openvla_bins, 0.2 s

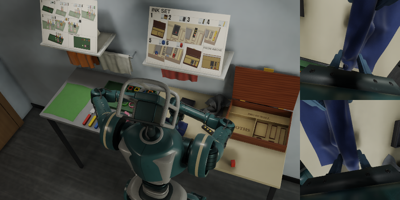R 169 141 1796, 19 57 80, 38 -80 47, 44. L 53 114 1844, 19 57 80, -38 80 -47, 44. Base. Camera 1512, -15 -65 -75

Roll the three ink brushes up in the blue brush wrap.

130 117 128 141 130 124 95 131 118 128 140 132 123 94 128 128 128
